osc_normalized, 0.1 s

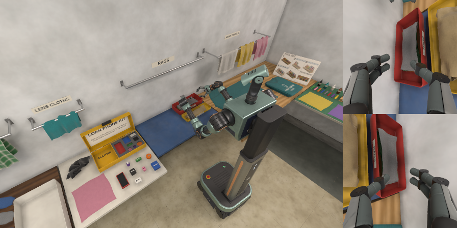R 691 -107 953, 60 48 -64, 71 6 71, 43, tips 0 -31 146, 12 30 147, -12 29 147. L 674 85 952, 63 -52 -58, -71 -7 -71, 43, tips 0 31 145, 12 -29 147, -12 -30 147. Base. Camera -455 886 2072, 63 -36 -69, -51 -86 -3

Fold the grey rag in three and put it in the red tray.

[-0.021, -0.011, 0.020, 0.000, 0.000, 0.000, -0.32, 0.000, -0.053, 0.000, 0.000, 0.053, 0.000, 0.000, 0.047, 0.000, -0.021, 0.018, 0.020, 0.000, 0.001, -0.014, -0.36, 0.000, 0.053, 0.000, 0.000, -0.054, 0.000, 0.000, -0.053, 0.000, 0.000, 0.000, 0.000]
